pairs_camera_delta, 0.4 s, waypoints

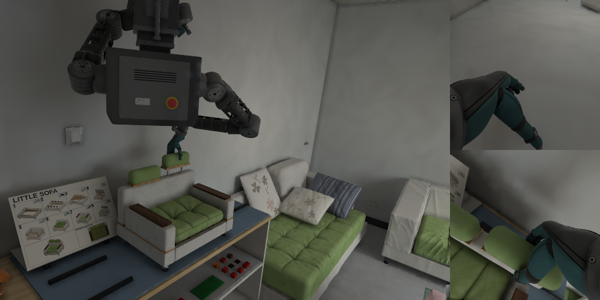R -270 48 1619, 18 98 3, -76 12 63, 55, tips 15 14 124, 22 84 126, 4 84 126, -12 83 122. L -286 -624 1607, -73 34 59, -42 45 -79, 96, tips 15 12 123, 21 -106 124, 4 -106 125, -13 -107 122. Base. Camera 864, 9 -96 -25

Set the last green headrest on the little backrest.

R: position x=-3 y=+16 z=-6 rotation rx=+1.9 ry=-0.2 rz=+1.6 grip=-15 thumb thumb_x=+1 thumb_y=+32 thumb_z=-6 index index_x=+0 index_y=-25 index_z=-5 middle middle_x=+0 middle_y=-15 middle_z=-3 ring ring_x=+0 ring_y=-9 ring_z=-1 | L: position x=+0 y=+0 z=+0 | base forward=+0 left=+0 turn_left=+0.0
